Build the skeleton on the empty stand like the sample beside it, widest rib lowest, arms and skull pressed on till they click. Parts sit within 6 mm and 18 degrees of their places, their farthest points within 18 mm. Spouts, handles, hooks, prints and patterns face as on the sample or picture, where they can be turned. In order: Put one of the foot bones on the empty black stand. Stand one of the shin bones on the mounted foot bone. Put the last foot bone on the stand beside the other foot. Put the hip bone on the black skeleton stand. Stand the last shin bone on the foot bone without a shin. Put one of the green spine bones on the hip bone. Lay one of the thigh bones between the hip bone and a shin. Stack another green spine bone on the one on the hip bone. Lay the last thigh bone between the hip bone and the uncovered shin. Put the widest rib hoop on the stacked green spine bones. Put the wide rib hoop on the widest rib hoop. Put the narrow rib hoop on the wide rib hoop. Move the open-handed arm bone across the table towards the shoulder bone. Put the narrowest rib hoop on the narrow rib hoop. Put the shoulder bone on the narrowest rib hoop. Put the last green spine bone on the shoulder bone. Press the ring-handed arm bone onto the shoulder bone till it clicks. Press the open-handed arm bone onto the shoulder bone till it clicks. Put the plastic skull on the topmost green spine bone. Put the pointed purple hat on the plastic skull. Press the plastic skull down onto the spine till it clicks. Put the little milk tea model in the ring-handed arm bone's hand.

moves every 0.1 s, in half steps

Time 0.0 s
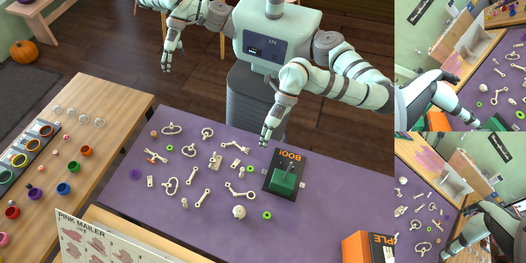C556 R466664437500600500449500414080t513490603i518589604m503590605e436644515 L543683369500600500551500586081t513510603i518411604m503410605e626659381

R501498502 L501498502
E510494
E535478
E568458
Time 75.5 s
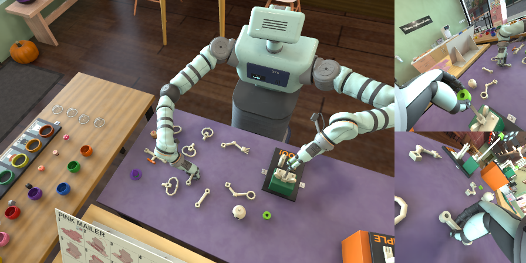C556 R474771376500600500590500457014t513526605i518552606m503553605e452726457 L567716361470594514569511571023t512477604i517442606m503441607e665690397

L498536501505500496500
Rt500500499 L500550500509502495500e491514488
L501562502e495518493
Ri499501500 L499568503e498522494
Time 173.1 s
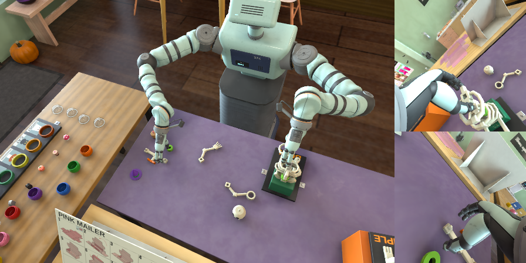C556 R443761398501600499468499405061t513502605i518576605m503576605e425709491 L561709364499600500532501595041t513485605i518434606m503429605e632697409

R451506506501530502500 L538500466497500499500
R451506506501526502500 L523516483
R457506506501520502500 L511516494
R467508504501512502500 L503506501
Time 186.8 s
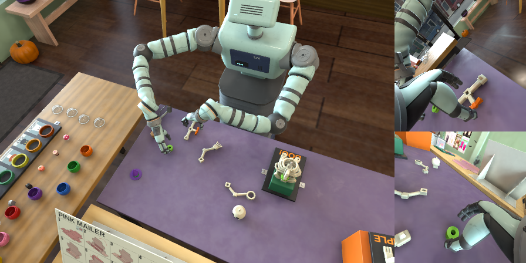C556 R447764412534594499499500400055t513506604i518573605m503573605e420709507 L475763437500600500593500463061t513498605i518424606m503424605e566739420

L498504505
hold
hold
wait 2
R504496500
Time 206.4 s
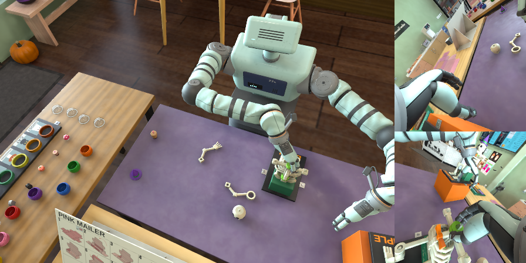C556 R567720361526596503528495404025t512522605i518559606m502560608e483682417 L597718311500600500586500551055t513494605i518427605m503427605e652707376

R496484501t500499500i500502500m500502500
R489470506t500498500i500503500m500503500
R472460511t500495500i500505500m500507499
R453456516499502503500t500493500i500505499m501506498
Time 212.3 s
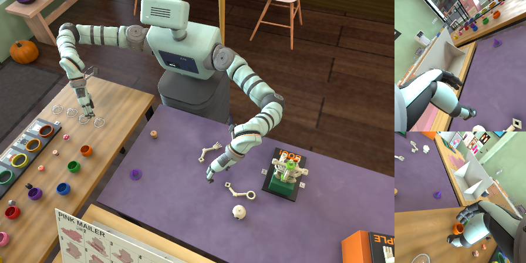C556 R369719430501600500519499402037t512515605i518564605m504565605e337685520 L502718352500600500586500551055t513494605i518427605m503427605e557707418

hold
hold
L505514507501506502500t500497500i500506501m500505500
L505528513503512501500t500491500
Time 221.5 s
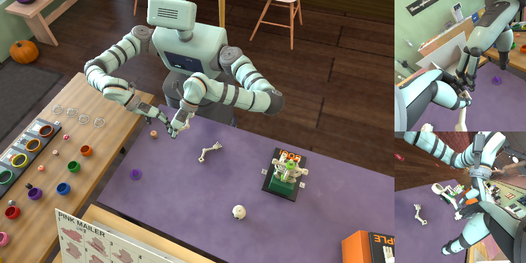C556 R448704398517598492591481462073t512497605i518583605m504582605e379691462 L463707391475596512541499591014t513475606i519448604m503448605e554693410

B495542500
B494549500
B493554500
B493559500
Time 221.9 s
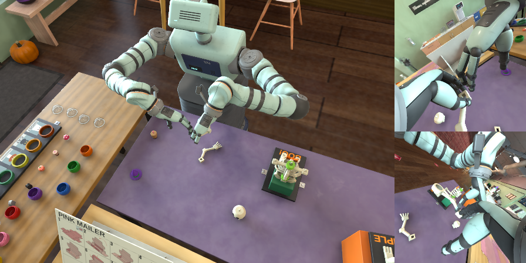C556 R471704391517598492591481462073t512497605i518583606m504582605e399691456 L487707384475596512541499591014t513475606i519448604m503448605e574693404

B493563500
B493566500
B492567500
B492568500
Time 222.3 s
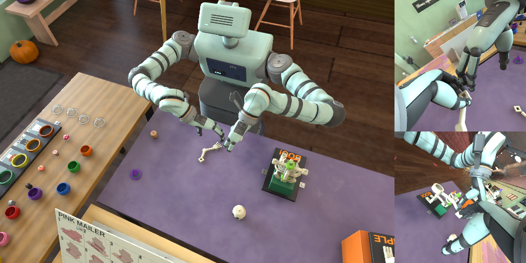C556 R500704381517598493591481462073t512497605i518583606m504582605e427691447 L515707375475596512541499591014t513475606i519448604m503448605e602693396

B492569500
B492568500
B492566501
B492563501
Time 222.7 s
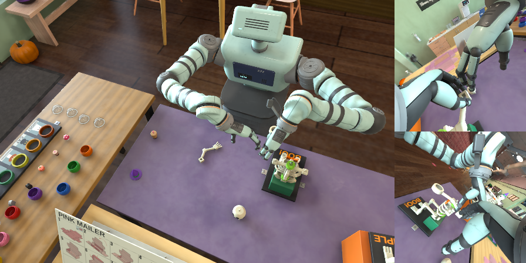C556 R529704373517598492591481463073t512497605i518583605m504582605e456691438 L545707366475596512541499591014t513475606i519448604m503448605e631693387

B493560500
B494555500
B494549500
B495543500
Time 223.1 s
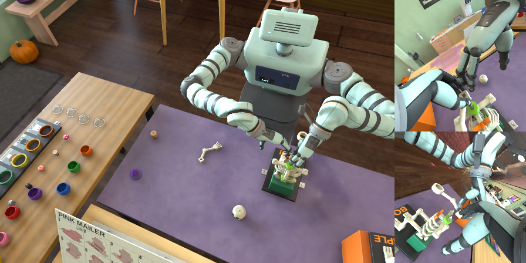C556 R552704366517598493591482462073t512497605i518583605m504582605e479691431 L567707359475596512541499591014t513475606i519448604m503448605e654693380

B496536500
B496529500
B497521500
B499513500
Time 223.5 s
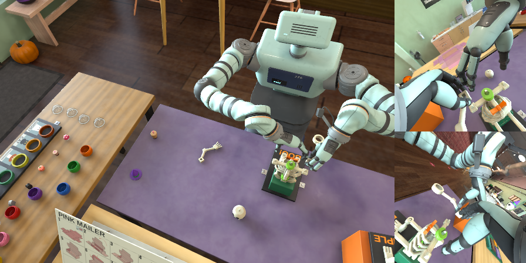C556 R564704362517598492591482463073t512497605i518583605m504582605e492691428 L579707356475596512541499591014t513475606i519448604m503448605e667693376

hold
R495498504
hold
hold
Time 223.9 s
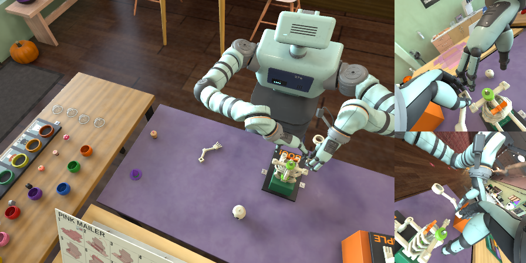C556 R563704362517598492591481462073t512497605i518583606m504582605e493691427 L578707355475596512541499591014t513475606i519448604m503448605e668693375

hold
hold
hold
hold
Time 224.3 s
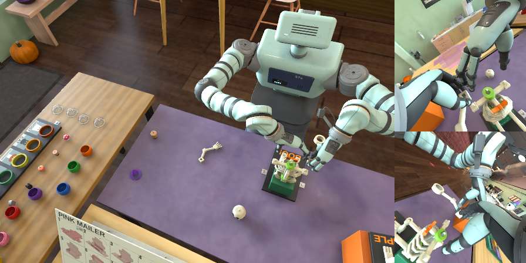C556 R564704362517598492591481463073t512497605i518583606m504582605e494691427 L579707355475596512541499591014t513475606i519448604m503448605e669693375

L498514501
L500530500
L500534500
L499530498499500498500
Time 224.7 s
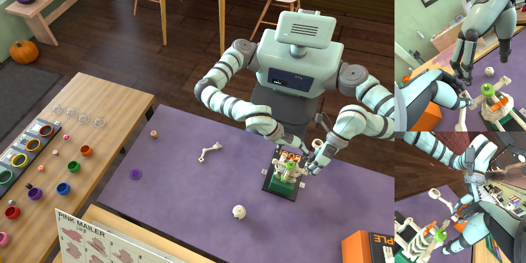C556 R564704362517598492591481463073t512497605i518583606m504582605e493691427 L579713355475596512541499591014t513475606i519448604m503448605e670696375

L500518500
L499508503
L499500503
hold
hold
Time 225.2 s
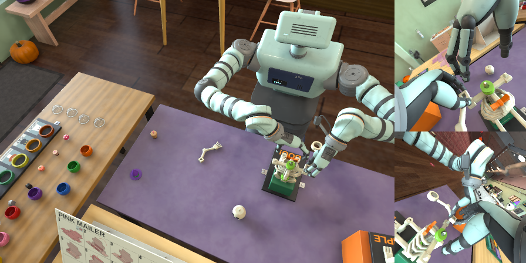C556 R563704362517598492591481463073t512497605i518583605m504582605e493691427 L579715354476596512541499591014t513475606i519448604m503448605e670698375

R504510500 L500500504503500497500
R508522499 L500504506506498493500
R506522500 L500506504
R504516500 L499504503
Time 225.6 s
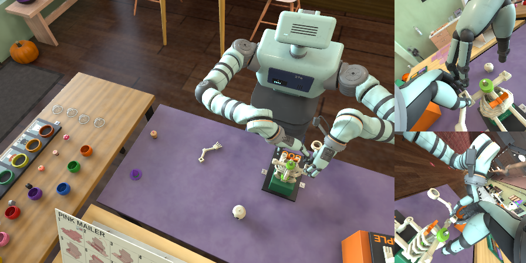C556 R565708362517598493591481463073t512497605i518583605m504582605e494693426 L579717355478597514540495592014t513475606i519448604m503448605e669697375

R506516500 L499504503
R508520499 L501504504
R510524498 L501506504
R510526498 L499506503
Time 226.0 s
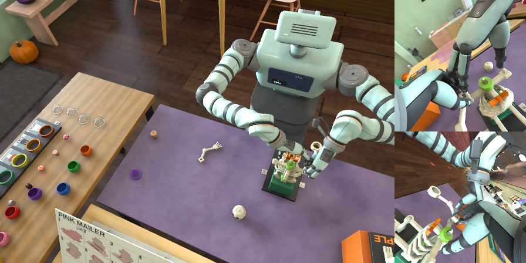C556 R567713361517598492591481463073t512497605i518583606m504582605e495697425 L579719355478597514540495592014t513475606i519448604m503448605e670698375

R508526499 L499506503
R507524497 L499506503
R504514500 L499504503
hold
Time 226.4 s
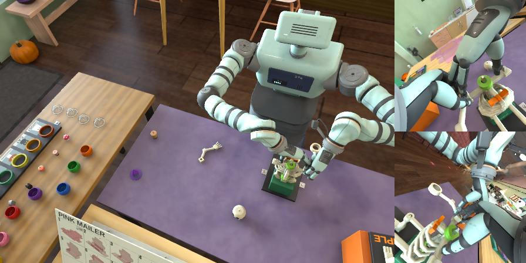C556 R568718360517598493591481462073t512497605i518583606m504582605e496700425 L579721355478597514540495592014t513475606i519448604m503448605e670699375

R499502503
R499504503
R501506502t501500500i500499500
R501510502
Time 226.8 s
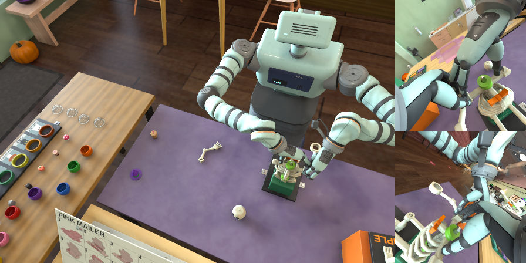C556 R568719360517598492591481462073t512497605i518583605m504582605e496700425 L579720355478597514540496592014t513475606i519448604m503448605e670699375

R499512503
R499516503
R499520503m500499500
R501522502t503500500
